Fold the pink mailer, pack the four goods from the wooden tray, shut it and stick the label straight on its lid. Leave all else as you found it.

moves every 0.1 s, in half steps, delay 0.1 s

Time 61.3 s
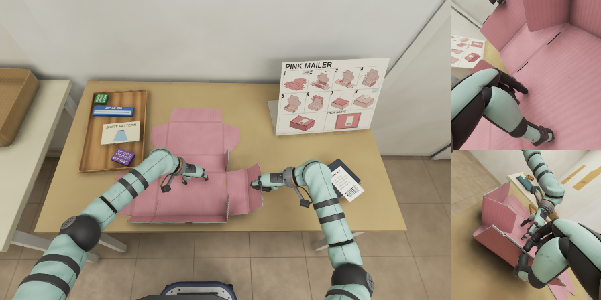C561 R537701327472596504405471513001t514530589i516548590m505538553e585672255 L482721342503600501402503482047t516504603i513425606m505464562e417664282

R496490501499500498500t500494502i499506501m500499504
R496486501499500496500i499506501m500500505
R496484501t500496501i499504501m500500505
R497476500499500496500t500496500i499504501m500500505
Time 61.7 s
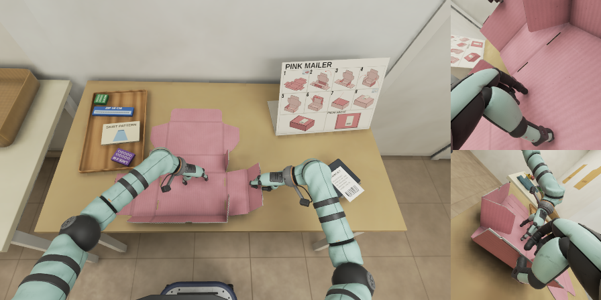C561 R536699327473596504405473513009t514524591i515554591m505538557e585670256 L482721342503600501402503482047t516504603i513425606m505464562e417664282

R507454500499500496500t500496500i500504500m500499504
R516444501i500503500m500499504
R510466500499500498500
hold
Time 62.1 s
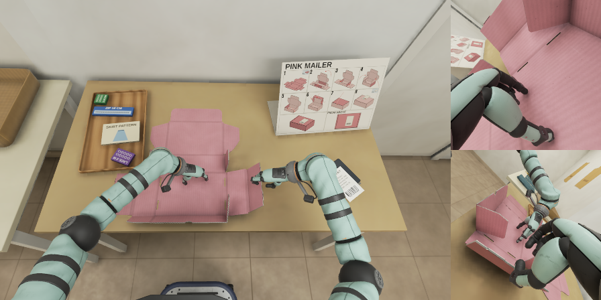C561 R538690327476597504404475513014t514521591i514558591m505537562e589666257 L482721342503600501402503482047t516504603i513425606m505464562e417664282

hold
R498498501
hold
hold
hold
Li501499500
Li500499500
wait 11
Li501499500
hold
hold
hold
hold
hold
hold
Li501500500
hold
hold
hold
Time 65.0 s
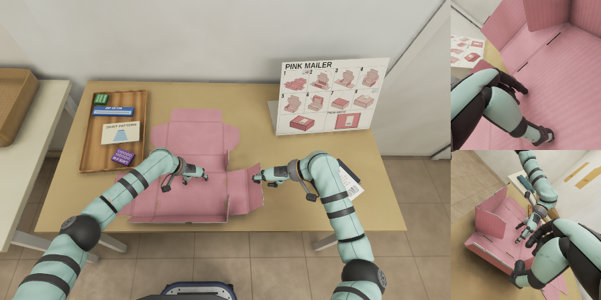C561 R538690327476597503404476513014t514520591i514558591m505536563e589665257 L482721342503600501402503482047t516504603i513426606m505464562e417664282

Li501501501
hold
R480494507500504500500t499495500i499505500 L492496496
R443488517500510497500t498490500i498511500 L482452496i501500500
R410484523498514494500t499487505i499515506 L469412491t499501501i500497500
R398486522498518494500t499485510i499517512e451510538 L448406476t496503501i499491498
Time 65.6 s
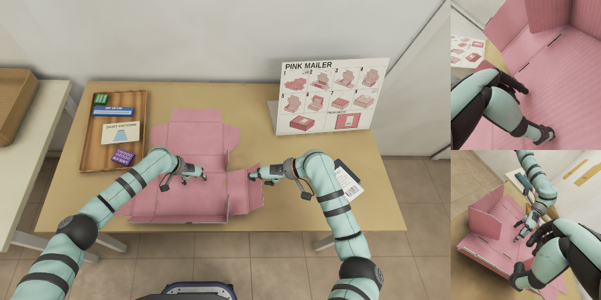C561 R530689330477597504404477518025t513514591i513566592m505536563e585666261 L480714342503600501402503482046t518503603i514426607m505464562e409662283

R395496522500520493500t501496504i500503504 L429420460t496503501i499490498
R398506522500518493500t500497501i500500499 L417438449t497502500
R399520521500510493500t500496503i500503503 L413450444
R402534519499496488500t499489507i500510507 L413456444
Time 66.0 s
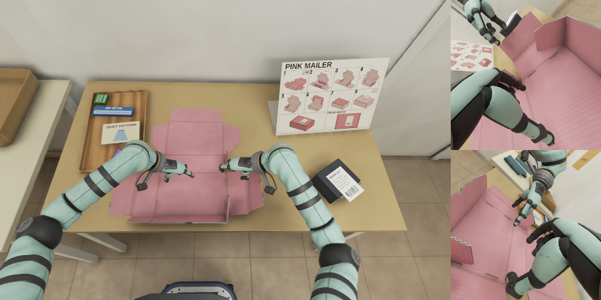C561 R508690336484599505406483530037t513505597i513574598m505536563e572668270 L464698333503600502402503482055t513507604i513416605m505464562e387658277

R406544513498486487500t500490507 L417464444499494498500t500496499i500505498
R410552508498484487500t501494503 L427478439500482497500t500492496i500511491
R415560505499486488500t500499501i500501500 L440492440503468493500t500488490i500513487
R425570502499488491500t499499500 L456504446506450491500t500488487i500510488
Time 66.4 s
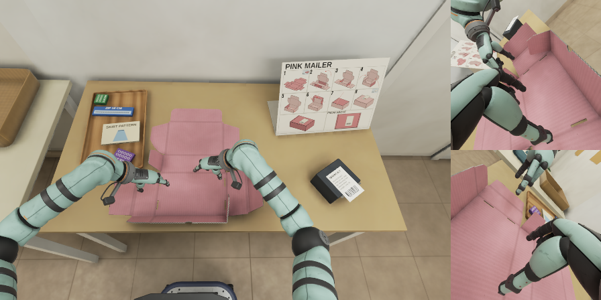C561 R488700339493600501403493522054t513494605i513584605m505536563e554668278 L447693321505600503404506472043t513500602i513425600m505464562e368656263

R443578499498492494500t499499500 L469512446506438488500t500489490i499503494
R462582498500496497500 L476518446508436487500t500497495i500503498
R477574499 L480522448509436486500t500497498i500503500e489560402
R493554497 L480522448511436487500t500497499i500502499e510578394
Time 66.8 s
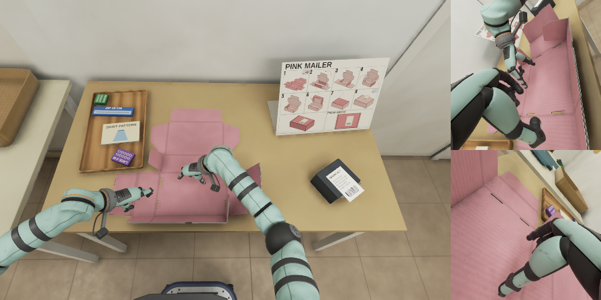C561 R476718340497600500401497516055t512493604i512585605m505536563e541670278 L440696310511599513427516433029t513489591i513432592m505464562e360664242

R500532497 L484516457507448490500t500493499i501504499m500500498
L492506479504472495500t500499500i500501500m500499500
R509518499t501501500i500499500 Lm500500501
Rt503508502i501493502m500500499 Lm500500501
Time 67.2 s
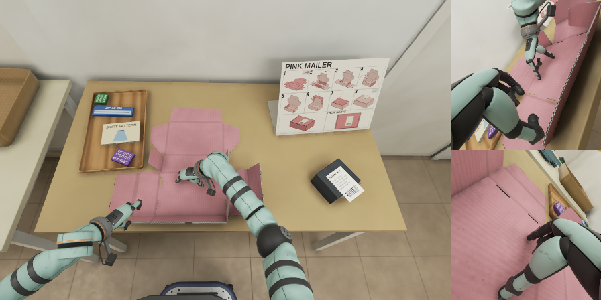C561 R475721340498600501401498517058t510490603i512585605m505536563e539670279 L437699303512597521452524416023t513485590i513435591m505463562e363673230

Rt502516504i501486503m500500497 Li500499500
Rt501515503i500489502
Rt501511503i500493502m500500497
Rt501514503i500492501m500500497 L504498502
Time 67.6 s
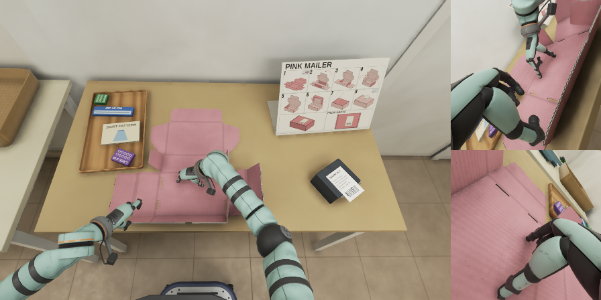C561 R475721340498600501401498517055t512491604i512580606m505537560e539670279 L437699303512597521452524416025t513487591i513434591m505463563e363673230

L505500504
Rm500500497
Rt501514503i500493501
Rm500500497
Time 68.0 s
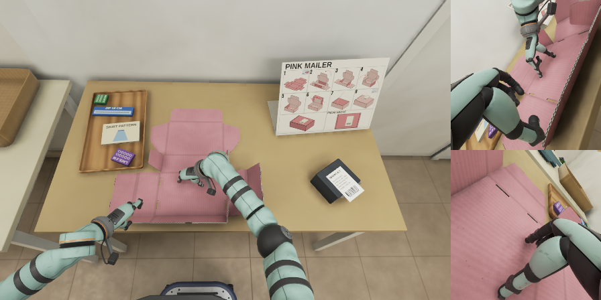C561 R475721340497600501401497517054t512491604i512578607m505537556e539670279 L438699304512597521452524416026t513487591i513434591m505463563e363673231

Ri501494501
L501518502
Rm500501498 L501546502
L500562500
L500564500
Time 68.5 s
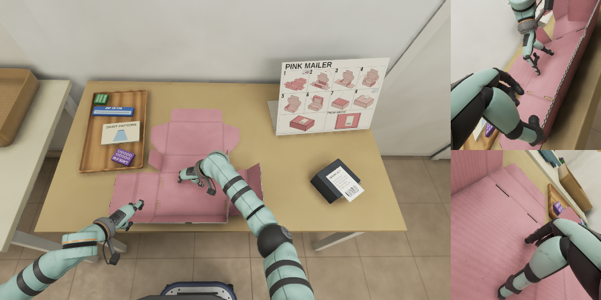C561 R475721340497600501401497517054t512491604i512578607m505537553e539670279 L437706304512597520452524416026t513487591i513434591m505463563e365676227

L501534514501506502500
L503494535500516500500
L510474545500526500500
Rt501512503i500496501 L516472543500532500500
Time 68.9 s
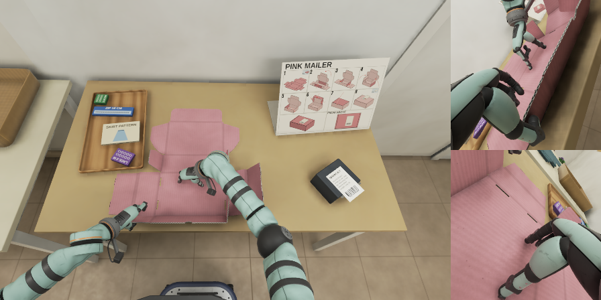C561 R475721340497600501401497517054t511491604i512578607m505538553e539670279 L438711308514597520445524420026t513487591i513434591m505463563e364672235

L525476541500534500500
L532480538500536500500
L542484534500536500500
L549492531500536500500t499499499
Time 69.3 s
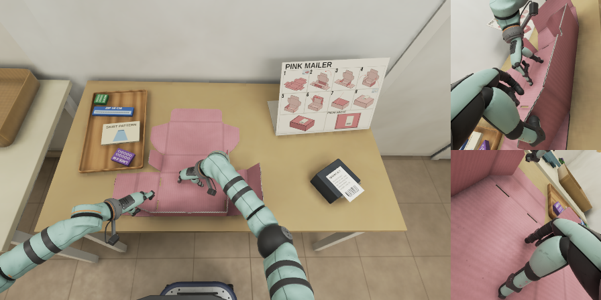C561 R475721340497600501401497517053t511492604i512578607m505538553e539670278 L444707317518597516426524438026t514488591i513434591m505463563e363662251

L555500522499536498500
L560504511498536501500
L560510498498534501500t501499499
L558514488500534500500t501499500
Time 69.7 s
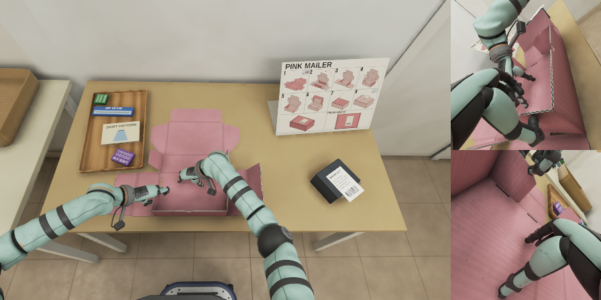C561 R475721340497600501401497517053t512492604i512578607m505538553e539670278 L456707320521597510412524460026t512487590i513434591m505463563e371660264

L552518477500534500500
L547518466500532500500
L540522459500522500500t501500500
L532526455500512500500
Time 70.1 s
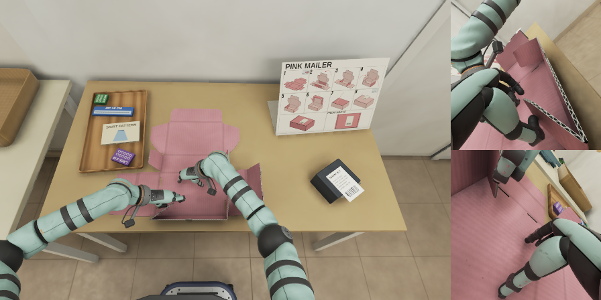C561 R475721340497600501401497517053t512492604i512579607m505538553e539670278 L467712314523597505404524482025t513487590i513434591m505463563e378663267

L521518468
L508506487
L490490517500496500500
L473472544500490500500
